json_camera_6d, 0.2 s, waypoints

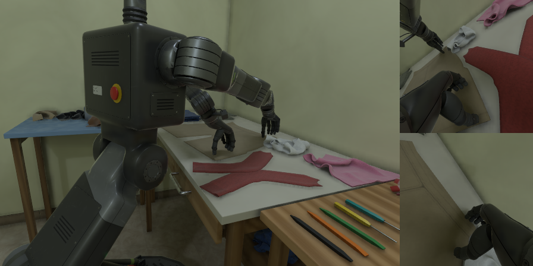R 356 3 1207, -3 96 26, 61 -19 77, 72, tips 15 3 124, 21 91 126, 4 90 125, -12 91 122, -28 93 108. L 94 69 924, -4 96 26, -80 13 -58, 72, tips 15 -3 125, 21 -91 126, 4 -90 125, -12 -91 122, -28 -93 108. Base. Camera 1139, 4 -96 -26
{"right": {"position": [0.356, 0.003, 1.207], "rotation": [-0.790, -0.188, 0.583, 0.612, -0.188, 0.768], "gripper": 0.072, "thumb": [0.015, 0.003, 0.124], "index": [0.021, 0.091, 0.126], "middle": [0.004, 0.090, 0.125], "ring": [-0.012, 0.091, 0.122], "little": [-0.028, 0.093, 0.108]}, "left": {"position": [0.094, 0.069, 0.924], "rotation": [0.594, 0.233, -0.770, -0.803, 0.128, -0.582], "gripper": 0.072, "thumb": [0.015, -0.003, 0.125], "index": [0.021, -0.091, 0.126], "middle": [0.004, -0.090, 0.125], "ring": [-0.012, -0.091, 0.122], "little": [-0.028, -0.093, 0.108]}, "base": [0.000, 0.000, 0.000]}

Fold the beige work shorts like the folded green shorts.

{"right": {"position": [0.355, 0.008, 1.206], "rotation": [-0.790, -0.186, 0.584, 0.612, -0.189, 0.768], "gripper": 0.072, "thumb": [0.015, 0.003, 0.125], "index": [0.021, 0.091, 0.126], "middle": [0.004, 0.091, 0.125], "ring": [-0.012, 0.091, 0.122], "little": [-0.027, 0.093, 0.108]}, "left": {"position": [0.097, 0.075, 0.925], "rotation": [0.595, 0.233, -0.769, -0.803, 0.128, -0.583], "gripper": 0.073, "thumb": [0.015, -0.002, 0.125], "index": [0.021, -0.091, 0.126], "middle": [0.004, -0.091, 0.125], "ring": [-0.012, -0.091, 0.122], "little": [-0.028, -0.094, 0.108]}, "base": [0.000, 0.000, 0.000]}
